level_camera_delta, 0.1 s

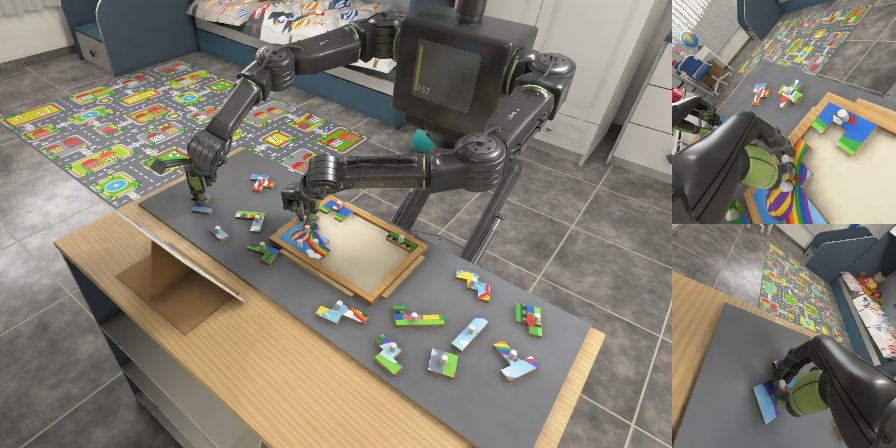R -326 698 914, 0 100 0, -48 0 87, 12, tips 15 33 125, 24 60 125, 6 61 125, -10 40 66, -22 39 59. L -52 693 835, -1 100 0, 52 1 -85, 5, tips 15 -37 124, 24 -56 126, 6 -58 125, -10 -40 63, -22 -39 57. Base. Camera 732, 2 65 76, 100 -3 0

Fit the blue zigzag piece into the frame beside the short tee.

R500500500500500500493t500505500i500495500m500496500r500500500l500500500 L500500500500500500505t500503500i500496500m500496500r500500501l500500500 B500500500
